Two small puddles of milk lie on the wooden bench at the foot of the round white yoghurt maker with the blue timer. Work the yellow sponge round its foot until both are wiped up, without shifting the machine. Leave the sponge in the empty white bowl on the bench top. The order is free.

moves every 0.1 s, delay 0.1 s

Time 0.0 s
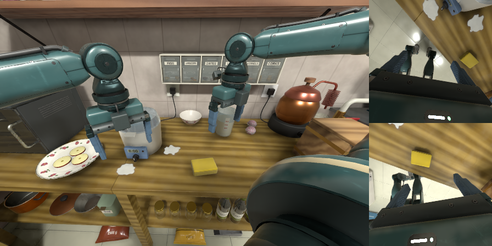C533 R531555339499600500583500556110e594494298 L459561318500600500584500554110e407518264

hold
R500502500501498502500 L495500495
R501506499502496504497 L488500487
R503512499505492508500 L481500480
R503517499508488513494 L476500475
R502521498510483515500e534545487 L473500472
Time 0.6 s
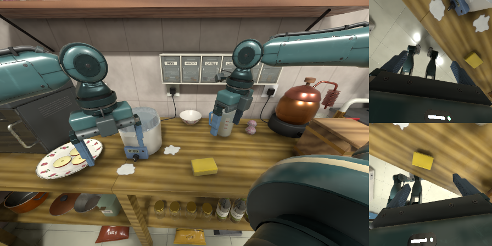C533 R532559339490599505578505563104e599500297 L453561311500600500584500554110e402518260

R500525498511480514497e527536481 L471500469
R498526499512479512500e519522477 L469500467
R497527499512479510496e513513478 L467500466
R494529500511478507500e507510490 L466500465
R490531501509477504496 L466500465
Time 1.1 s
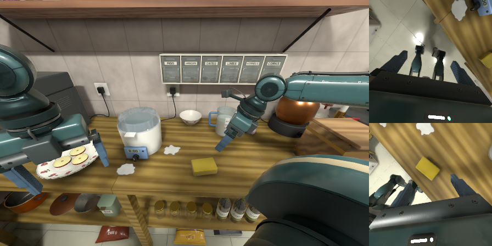C533 R530573338462591516547504588097e612516287 L436561294500600501584500554110e385520243

R486531502506476499500 L468500467
R484530503504475494497 L469500467e482505458
R483527504501476491500 L470500469e486504459
R482523504498478490500 L472500472
R484518503496482490500 L476500475
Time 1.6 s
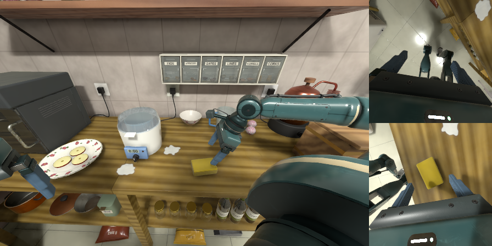C533 R522588340463593505502495600090e610528301 L419561276500600500584500554110e374524221

R489512502496488492500 L480500479
R494506501498493495500 L486500485
hold
L499500499
hold
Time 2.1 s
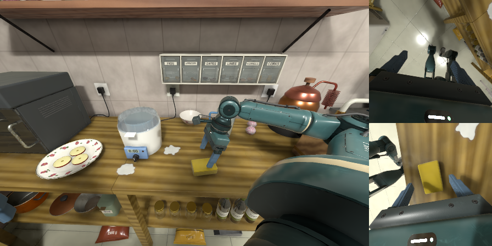C533 R518593341473596496486500599090e602547314 L411561268500600500584500554110e371527208

R500500500500500500497
R500503500
R501508500500500500495
R501515499
R500520499500500500497
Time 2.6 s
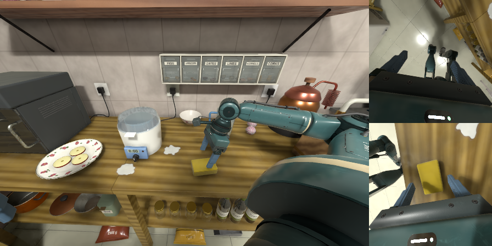C533 R518595341473596496486500599083e603546314 L411561268500600500584500554110e371527208

R500522499
R501521499
R501518499
R501514499500499500500
R500508500
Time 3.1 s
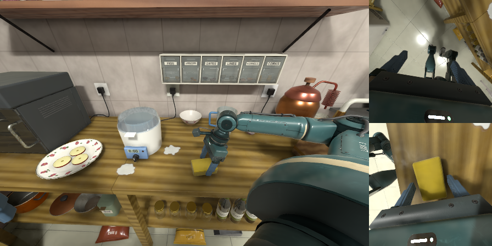C533 R518606340473596496485500599080e603547314 L411561268500600500584500554110e371527208

R500504500500500500497
R500501500500500500497
R500500500500500500461
hold
hold
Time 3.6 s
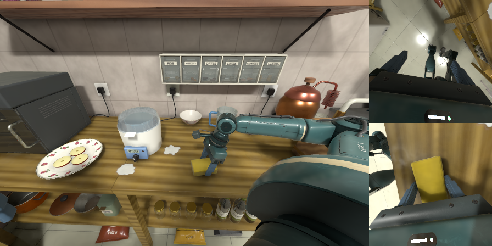C533 R518607340473596496485500599064e603548314 L411561268500600500584500554110e371527208

hold
hold
hold
hold
hold
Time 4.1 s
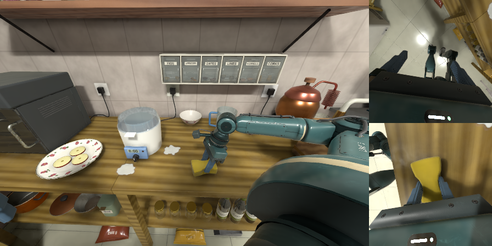C533 R518607340473596496485500599040e603548314 L411561268500600500584500554110e371527208

R499494500500502500500
R496486500500505500500
R488477499500511500497
R479473497500516500500
R465478495500521500500
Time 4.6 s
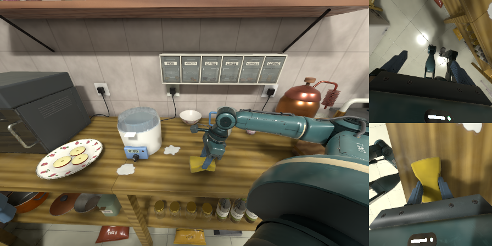C533 R515600340472596499497500600039e602549315 L411561268500600500584500554110e371527208

R454487493500524500500
R449492492500526500497e444537533
R449495491500526500500
R449496491500526500500
R449497491500525500500e434514521
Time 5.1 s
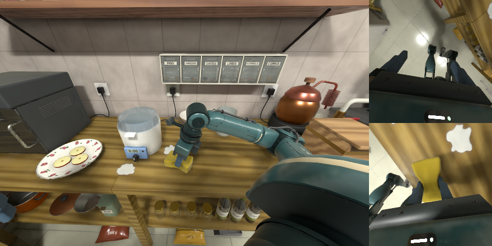C533 R490594336475596512541500591037e578567330 L411561268500600500584500554110e371527208

R449497492500525500500e438496519
R449497493500525500500e441483517
R449498495500525500500e443476513
R449500498500525501500e445478507
R449502501500524501500e446480501
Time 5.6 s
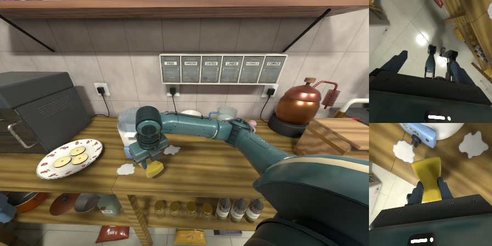C533 R462592332484596522578499563037e544564339 L411561268500600500584500554110e371527208

R450503503500523501500e446485495
R450504505500523500500
R451505506500522500500
R456505506500519501500
R462505506500517501500
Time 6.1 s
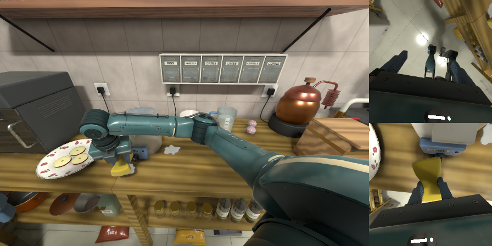C533 R435593334494596527597499525037e513557335 L411561268500600500584500554110e371527208

R472504505500513501500
R482503503500508501500
R491503502
R497501501499501501500
R500501500
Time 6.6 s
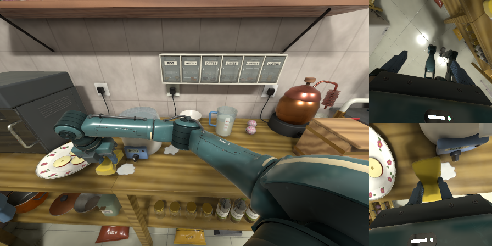C533 R424595336498596528600499508037e499556328 L411561268500600500584500554110e371527208

hold
hold
hold
R502504501500504500500
R503508502500508500500
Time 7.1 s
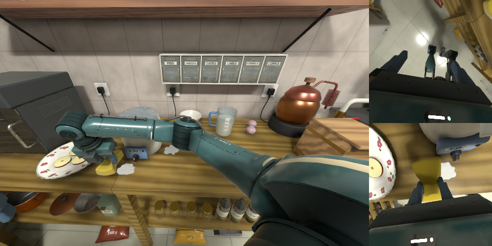C533 R424595336498596527600500507037e499556328 L411561268500600500584500554110e371527208

R504512503500513500500
R505515504501516500500
R506517504501517500500
R506519504500516500500
R503517502500510500500e499505498
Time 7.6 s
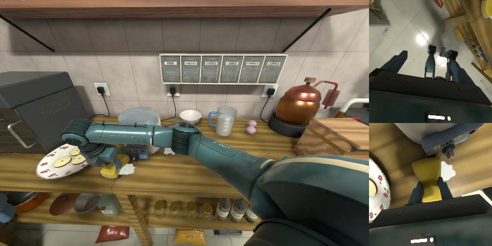C533 R427603338505596527598500480037e499560327 L411561268500600500584500554110e371527208

R502515501500505500500
R506508499
R511506498499499500500
R516504496499497499500
R519503494500496499500
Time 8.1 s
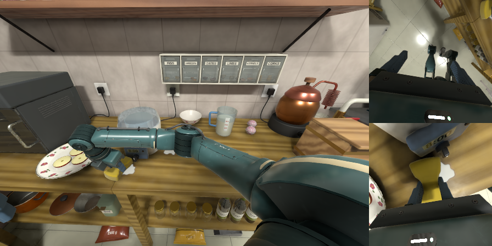C533 R430607338506596527597501474037e501562327 L411561268500600500584500554110e371527208

R519503492500495499500
R519503491499494499500
R519503492499494499500
R520503492499493498500
R521503493499493498500
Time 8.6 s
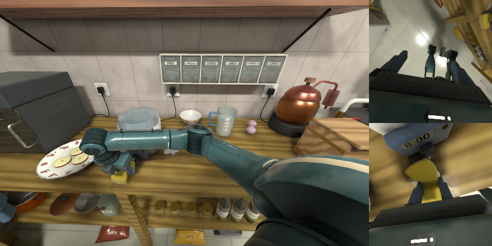C533 R438607334503596528599502484037e510565332 L411561268500600500584500554110e371527208

R522503495499492498500
R522502497499491499500
R522502498499491499500
R522503500500491499500
R523503502500490498500e525498507
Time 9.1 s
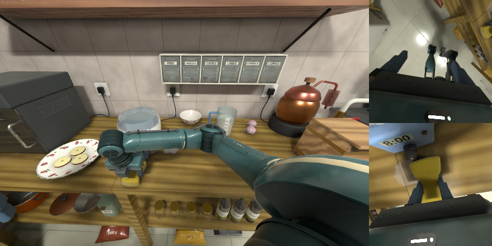C533 R449607332499596528600501500037e521567335 L411561268500600500584500554110e371527208

R525502504499488498500e528497507
R526502506499487499500e531496507
R527502510500487499500
R526502514500487499500
R526502519500486499500
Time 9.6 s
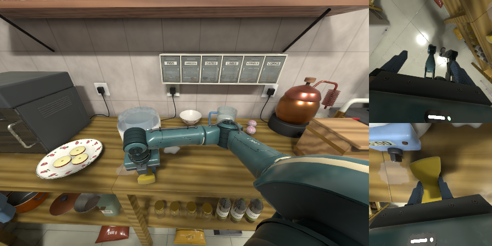C533 R461607335493596527598501521037e536565339 L411561268500600500584500554110e371527208

R526502523500485499500
R524502526500486499500
R522502528500485499500
R521502528500484499500
R520502528500483499500
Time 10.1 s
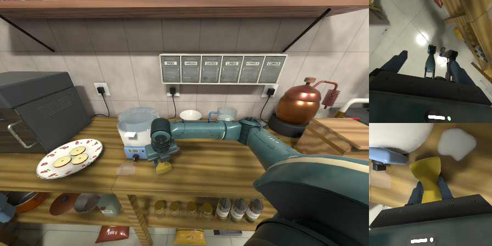C533 R473607348486596524588500547037e554562339 L411561268500600500584500554110e371527208

R518502529500483499500
R517503530500482500500
R514503532500482500500
R512502533500482499500
R511502534501484499500
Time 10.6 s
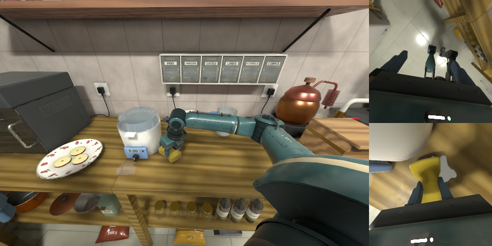C533 R480607363479596518569501572037e565559337 L411561268500600500584500554110e371527208

R511502534501485500500
R510503533501486500500e500495501
R507503531501489499500
R504502525501493499500
R502502518500496500500
